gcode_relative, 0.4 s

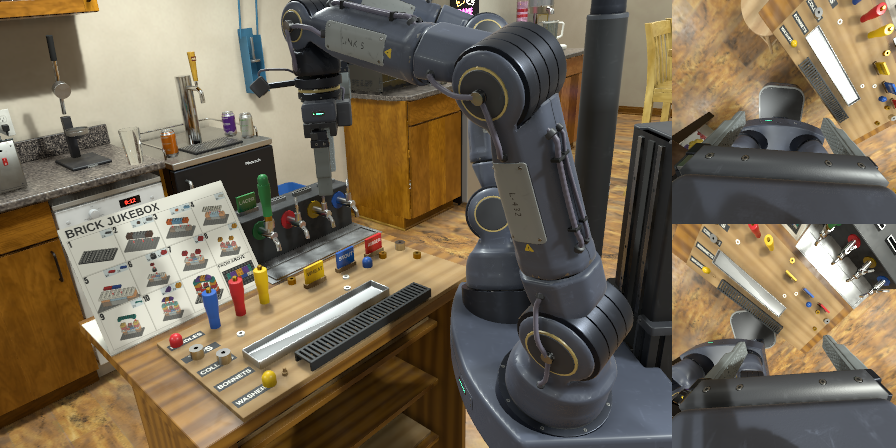R 351 -374 485, 0 0 -100, 0 -100 0, 110. L 378 0 429, 0 0 -100, 0 -100 0, 110. Base. Camera 315 805 674, 6 -92 -38, -100 -4 -8

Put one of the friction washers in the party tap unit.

T1 G91 G1 X0.0 Y-0.4 Z-0.1
M100 (base) 0.0 -37.6 13.0
